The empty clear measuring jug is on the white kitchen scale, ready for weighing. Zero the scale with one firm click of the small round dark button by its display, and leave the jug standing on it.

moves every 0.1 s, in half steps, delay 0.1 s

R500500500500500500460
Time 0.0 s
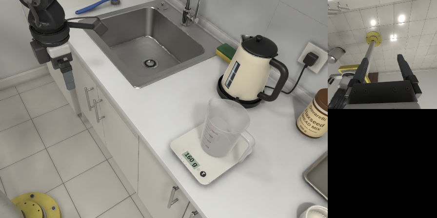C549 R453605358500600500559500419068

R515508495501502499460
R542520487503506494460
R568534478504512490460
R584542473505514486500
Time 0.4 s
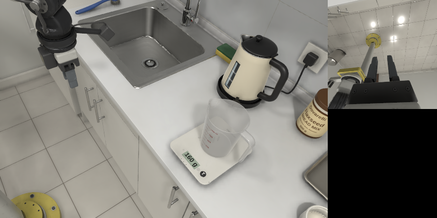C549 R458607356503600501557499418012

R589546470505514486500
R592546470505516486500
R592546470505516486500
R593546471506516484500
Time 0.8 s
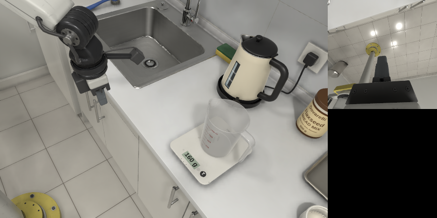C549 R477617350513599504547498412000

R593548471506516484500
R591550471505516486500
R591550471505514486500
R592550473505514486500
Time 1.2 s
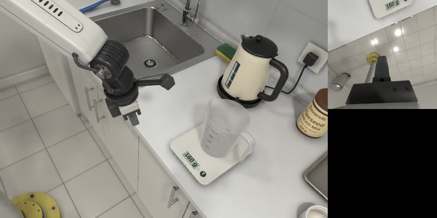C549 R496627344523597506536497407000

R591552474505516483500
R588552474505516483500
R588554474505516486500
R588556474505516486500
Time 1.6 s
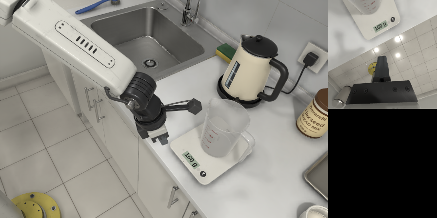C549 R515638338534594507526497403000

R587560479506516484500
R583564480506514484500
R569562487504512487500
R552554493504512490500
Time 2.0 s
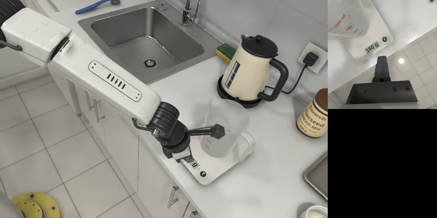C549 R532651334544590506515499401000

R531534498502508491500
R513514501
R503502500
R500500500
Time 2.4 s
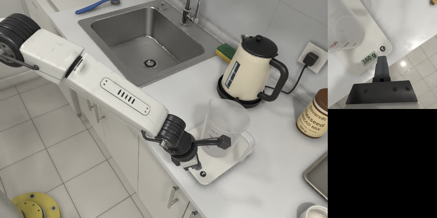C549 R538657334548587505511500401000

hold
R504504501
R526520502
R541538502
R534544504
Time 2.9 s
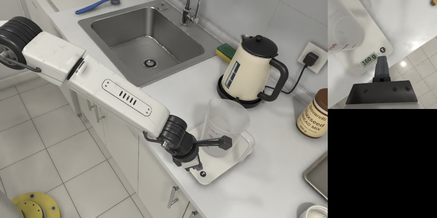C549 R540659334548587505511500401000

R517540502
R507532501
R503524500
R500514500
